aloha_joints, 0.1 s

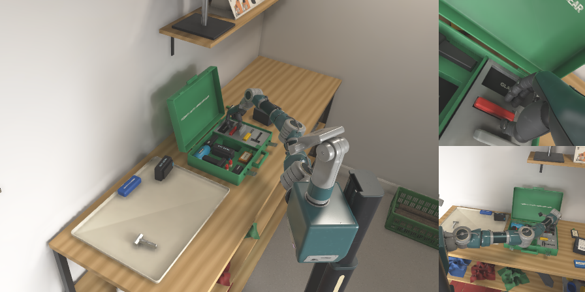R joints 121 106 -107 41 90 -68 -28, 198 -824 76, -10 12 -99, 79 -59 -15, 27, tips 15 27 124, 24 70 126, 6 68 126, -10 40 66, -22 39 60. Torso joints 623. Base. Camera 489 841 1284, -10 -77 -62, -99 8 7
[2.106, 1.846, -1.873, 0.723, 1.575, -1.179, -0.497, 0.28, 0.015, 0.027, 0.124, 0.024, 0.070, 0.126, 0.006, 0.068, 0.126, -0.010, 0.040, 0.066, -0.022, 0.039, 0.060, 0.623, 0.000, 0.000, 0.000]

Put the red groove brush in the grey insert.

[2.055, 1.852, -1.749, 0.782, 1.508, -1.238, -0.436, 0.28, 0.015, 0.026, 0.124, 0.024, 0.068, 0.126, 0.006, 0.069, 0.126, -0.010, 0.040, 0.065, -0.021, 0.040, 0.059, 0.623, 0.000, 0.000, 0.000]
